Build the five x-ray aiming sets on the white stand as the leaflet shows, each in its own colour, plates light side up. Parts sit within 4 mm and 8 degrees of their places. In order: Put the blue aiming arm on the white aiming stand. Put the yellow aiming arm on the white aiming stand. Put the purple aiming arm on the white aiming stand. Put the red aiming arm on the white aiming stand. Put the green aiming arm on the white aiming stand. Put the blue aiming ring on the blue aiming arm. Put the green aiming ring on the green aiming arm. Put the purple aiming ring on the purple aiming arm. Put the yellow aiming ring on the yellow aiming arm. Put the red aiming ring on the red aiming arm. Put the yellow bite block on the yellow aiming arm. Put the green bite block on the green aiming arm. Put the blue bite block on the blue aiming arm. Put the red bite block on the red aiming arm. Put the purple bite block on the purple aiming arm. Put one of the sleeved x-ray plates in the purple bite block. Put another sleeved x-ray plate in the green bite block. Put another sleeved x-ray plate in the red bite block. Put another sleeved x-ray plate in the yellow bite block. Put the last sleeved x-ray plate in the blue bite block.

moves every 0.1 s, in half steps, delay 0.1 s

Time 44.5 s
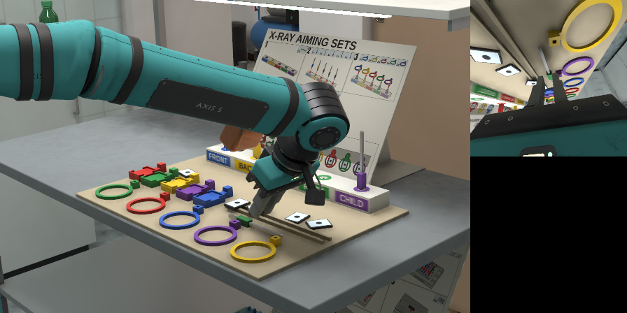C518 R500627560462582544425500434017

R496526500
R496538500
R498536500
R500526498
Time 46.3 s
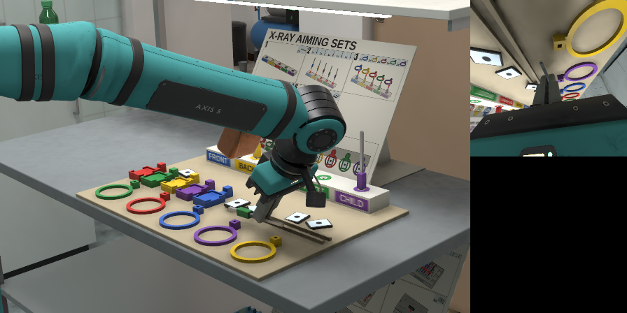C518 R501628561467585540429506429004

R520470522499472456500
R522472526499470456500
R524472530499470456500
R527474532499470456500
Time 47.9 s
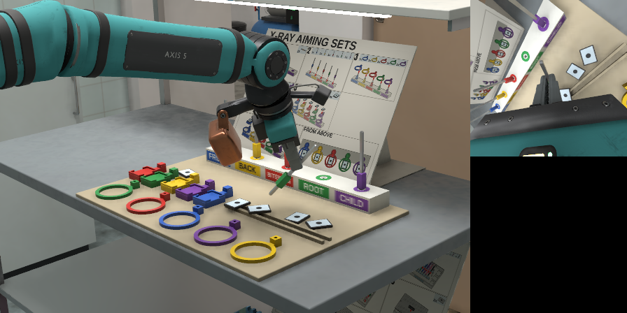C518 R520613584534587535515532406004

R529472546499470456500
R529474546499470456500
R529476546499470456500
R527476546497470454500
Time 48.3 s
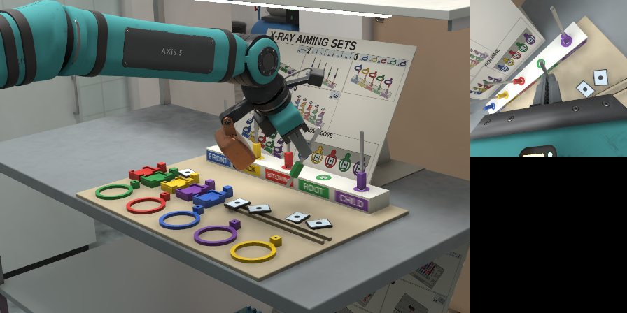C518 R525609591547578541537525410004

R525478544497470456500
R525478544497470456500
R523482540497470456500
R521486538497470456500
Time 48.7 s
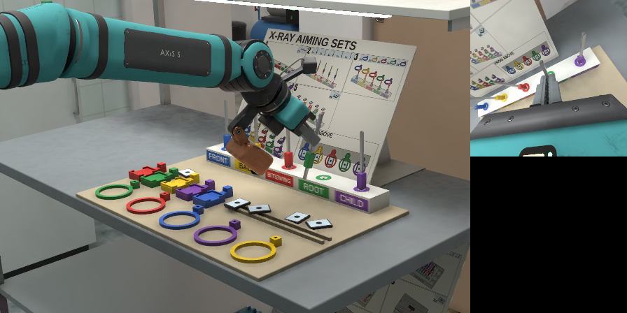C518 R529606598557567548556511418004

R517490532497474462500
R512494526498480470500
R508494516500488482500
R504496508500494490500
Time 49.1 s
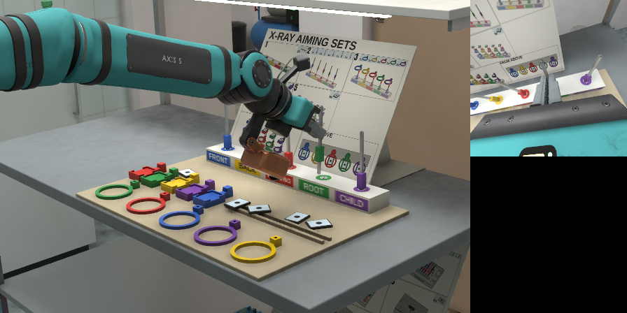C518 R531606602561558553565501424004

R500496500
hold
hold
hold
hold
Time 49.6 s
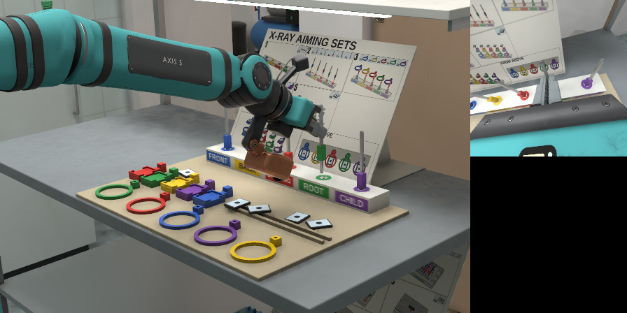C518 R531605603562557554566500425004

hold
R500496496
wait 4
R500502502
R504508504
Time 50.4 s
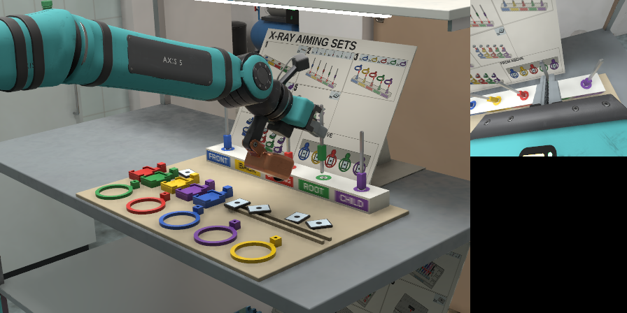C518 R532606603562557554566500425004

R504516504
R502522502
R500530498
R498536498
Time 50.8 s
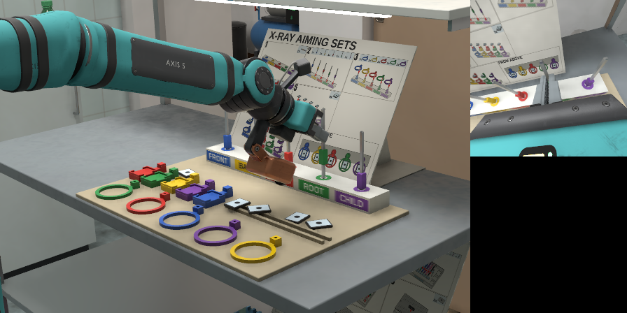C518 R532610603562557554566500425004

R498534498
R498526498
R498514498
hold
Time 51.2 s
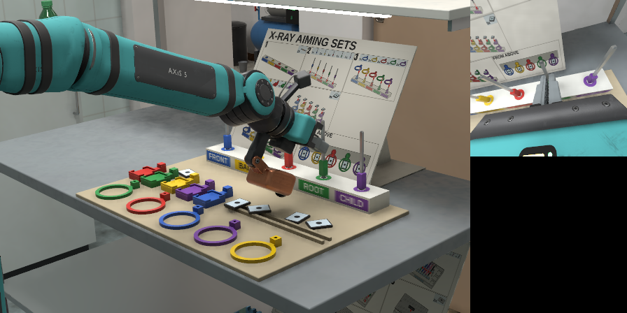C518 R532614603562557554566500425004

hold
hold
R498500498500500500516
hold
hold
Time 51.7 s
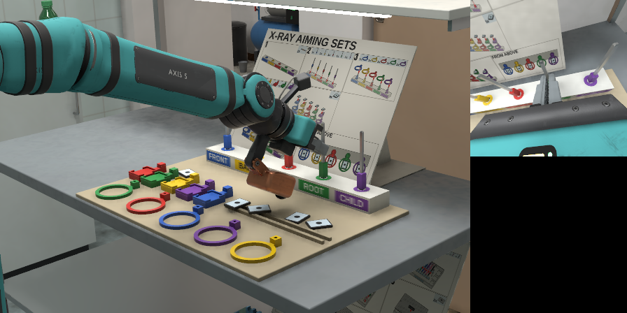C518 R532614603562557554566500425020

hold
hold
R500496498
hold
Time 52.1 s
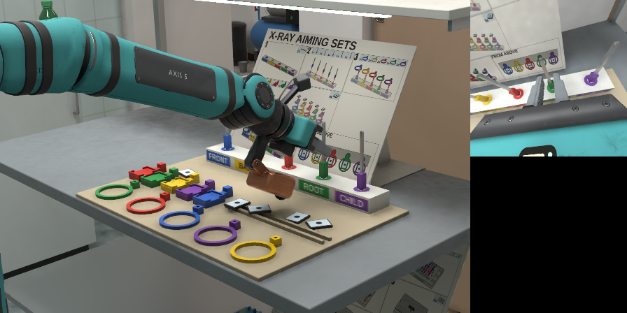C518 R532614603562557554566500425020

hold
hold
R488498490504504506500
R478498480508510512500
R468498475514518520500
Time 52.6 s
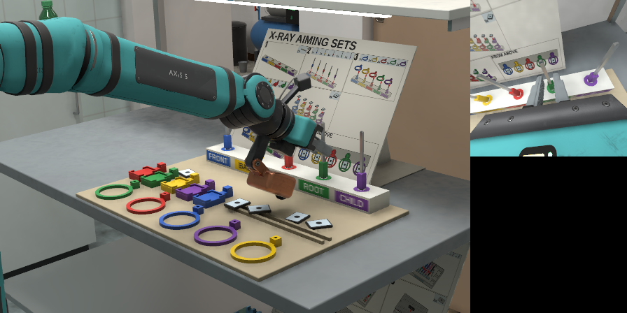C518 R532615603562558554565501424020

R464498473518522526500
R462502475523526532500
R462506477525528534500
R462510479525530536500
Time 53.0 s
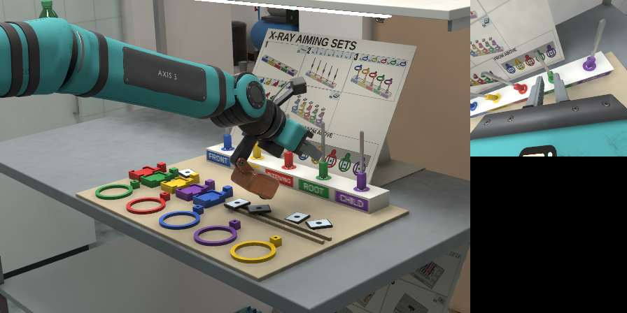C518 R526615599560561552554518418020

R462510479525530536500
R462510479525530536500
R462510479525530536500
R462512481525530536500
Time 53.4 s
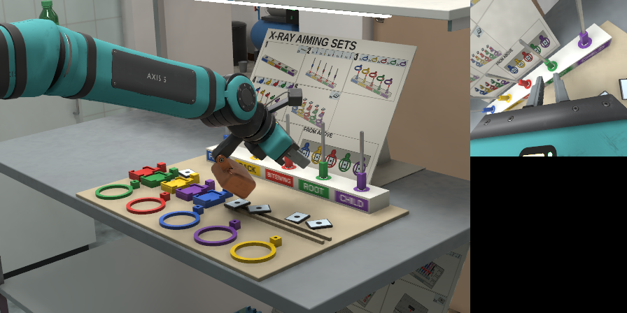C518 R520617596556565551535538414020

R460510481523530536507
R460510481523532536500
R460510481523532536511
R460510481523532536500
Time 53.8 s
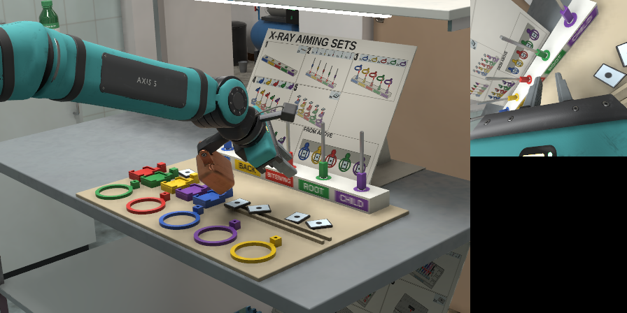C518 R514619593552568551511554416035

R458510481523532536507
R456508481523532536500
R456508479521532536507
R456508479521532536500
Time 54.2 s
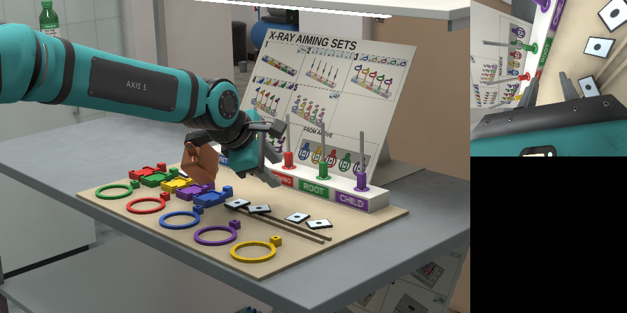C518 R508621591548572551485564424049

R458508479521532536507
R456508479521532536500
R456506479519534536508
R454506479519534536500
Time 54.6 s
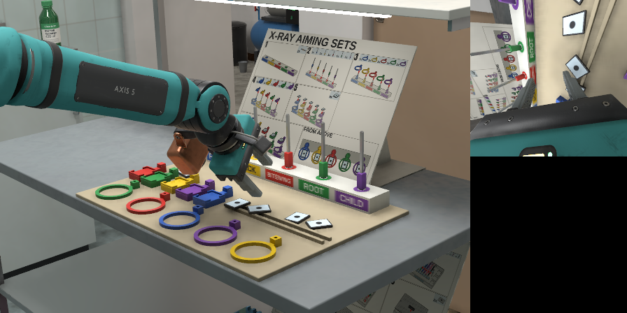C518 R500623587542575551457566439064

R452504479517534536507
R452504479519534536500
R452504479517532538507
R452504479517532538500
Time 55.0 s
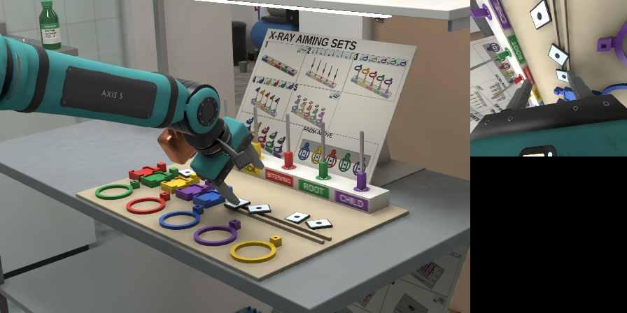C518 R494624584538577551437562453078

R450502479517532538507
R448504481517534538500
R446506481515534538500
R446506481515534538500
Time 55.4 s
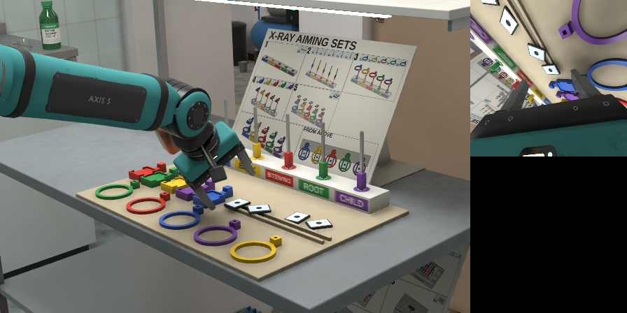C518 R486624581531580552418550472085

R446504481513534538500
R446506481513534538500
R446504483513534538500
R446504483513534538500
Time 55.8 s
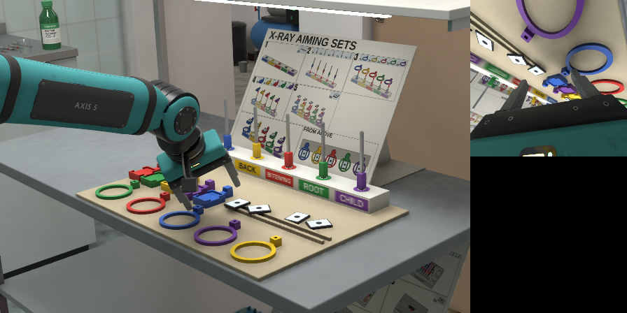C518 R477626578523581553405531494085

R446504485513532538500
R450502487511532538500
R454502487509530536500
R462500491506526530500
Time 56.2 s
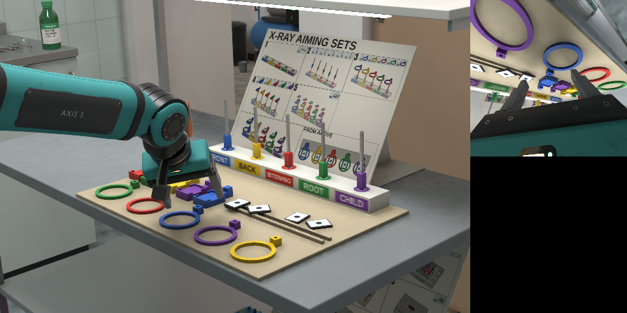C518 R470626577517582555401513511085

R470500492506520522500
R480498496504512514500
R488498496
hold
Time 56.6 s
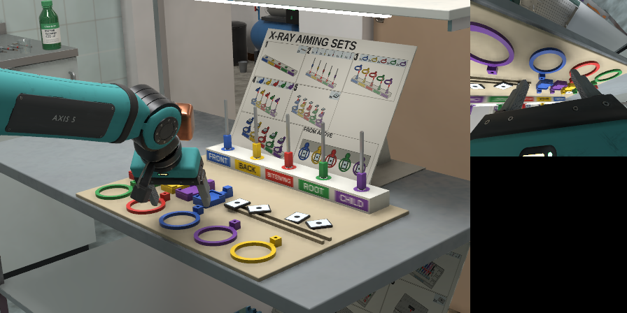C518 R465627576513582556402501522085

hold
hold
R498512500
R498528500
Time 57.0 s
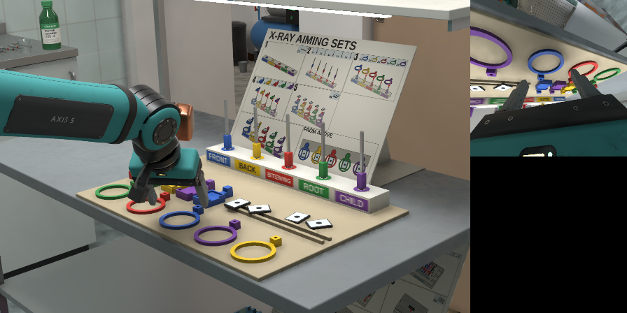C518 R465627575513582556403500522085

R498540500
R498540498
R498526498
hold
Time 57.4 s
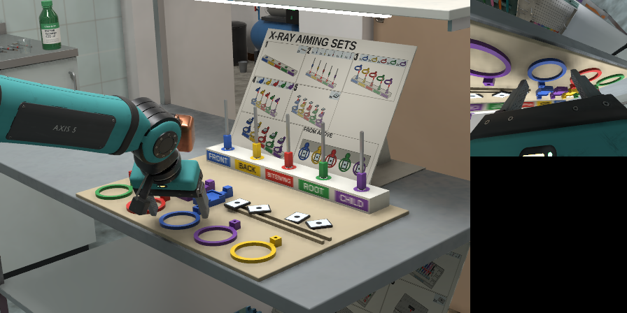C518 R465633576513582556403500522085

R498504498
R498500500500500500480
hold
hold
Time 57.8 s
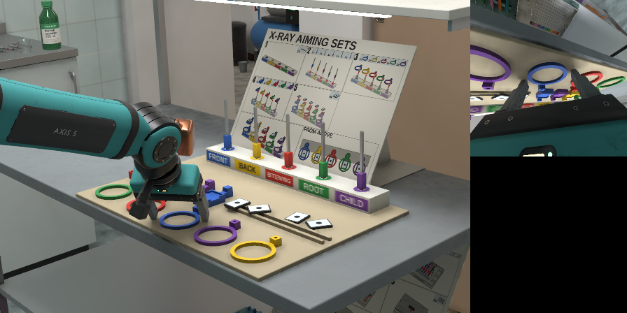C518 R465634576513582556402500522073

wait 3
R500498498500500500490
R500496498
R498484498
R498470502
R502454524
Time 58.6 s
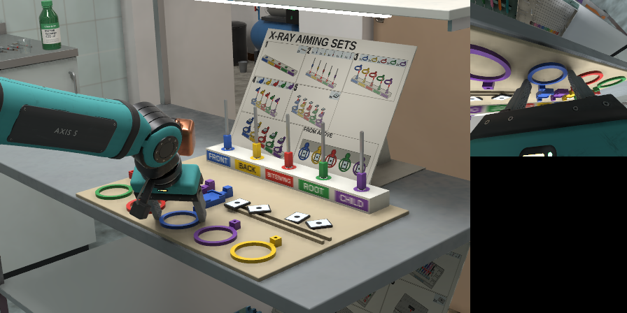C518 R465633576513582556403500522073

R507446550500502500500
R513438580
R516436602
R516434618500502502500
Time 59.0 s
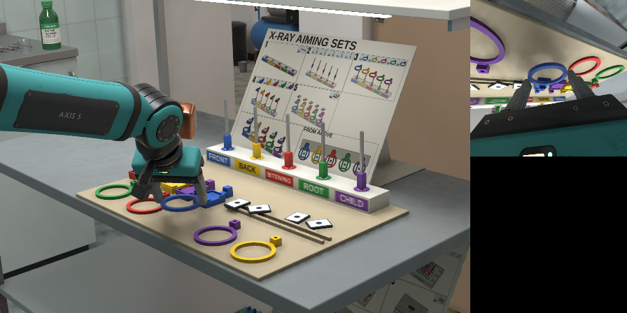C518 R467624585513582555403500523073

R518434630500504502500
R518436636
R518438638502504500500
R518440640502504500500
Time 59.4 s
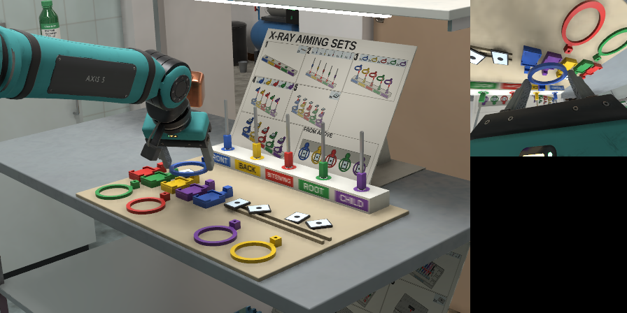C518 R470614606513583555403499525073

R518440640502506500500
R516442640502508500500
R514444636502508498500
R512448628502506498500
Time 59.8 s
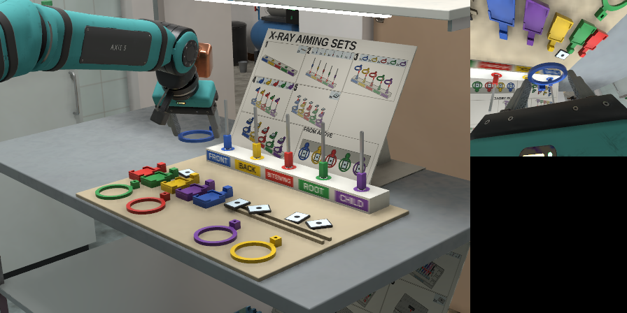C518 R473606626515583554404499528073

R510452616502506498500
R508458596502506498500
R505466576
R503478546502504498500
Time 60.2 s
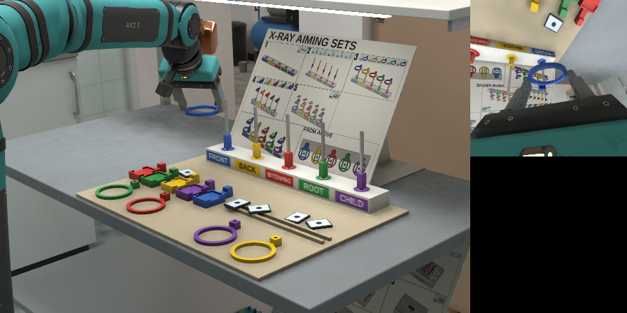C518 R475599644518583554405500531073

hold
R500494506
hold
hold
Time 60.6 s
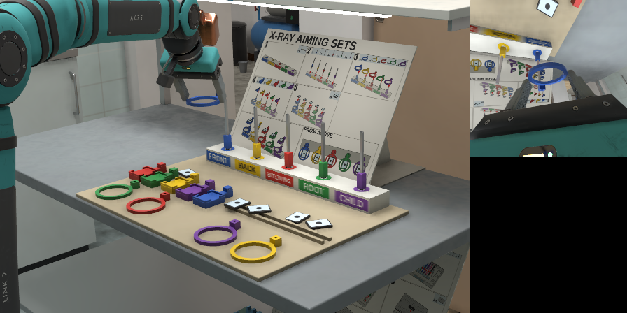C518 R476597649519582554405500533073

hold
R506498504
R512498508
R514500510
R510502506
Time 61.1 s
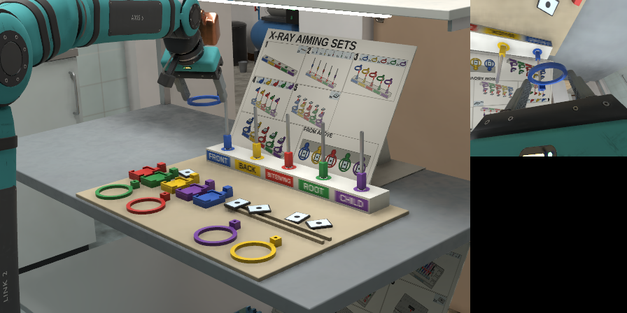C518 R477598650519582554405500533073

R504502502
R502506500
R500512498
R500518498
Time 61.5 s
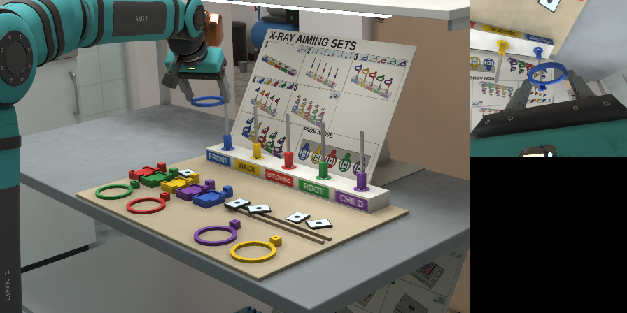C518 R478599650519582554405500533073

R498528498
R498538498
R498554498
R498566498
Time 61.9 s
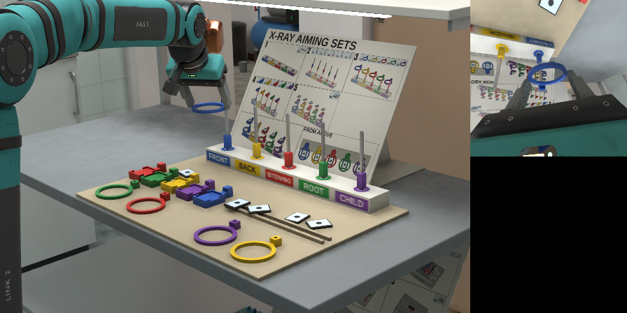C518 R478605650519582554405500533073

R498570496
R498564498
R500550496
R500538498
